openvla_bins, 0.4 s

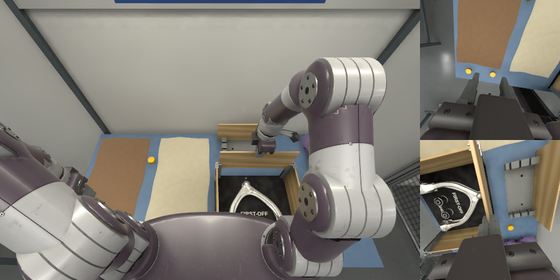R 186 50 751, -1 56 83, 0 -83 56, 5. L -404 176 627, 0 56 83, 100 1 0, 48. Base. Head 0 56. Camera 886, 0 -56 -83

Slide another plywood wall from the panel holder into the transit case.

128 133 134 128 128 128 1 128 128 128 128 128 128 130 128 128 128 128 128
